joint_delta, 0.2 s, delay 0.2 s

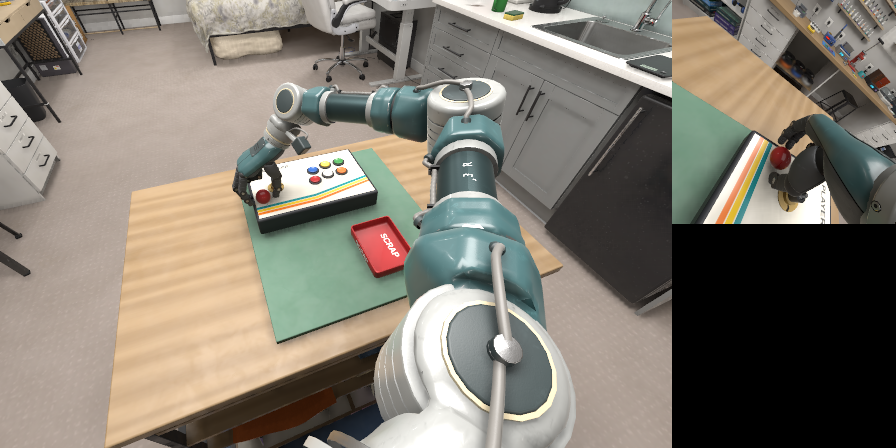R joints 97 76 -109 78 128 -58 -64, 530 -415 82, 0 1 -100, 61 79 0, 44, tips 15 17 125, 24 76 126, 6 76 126, -10 41 63, -21 39 57. Torso joints 670. Head -56 47. Camera 97 -72 557, 37 -56 -74, -83 -55 0

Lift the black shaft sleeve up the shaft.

R510503505504492489511501t500499500i500500500m500499500r500500502l501500502
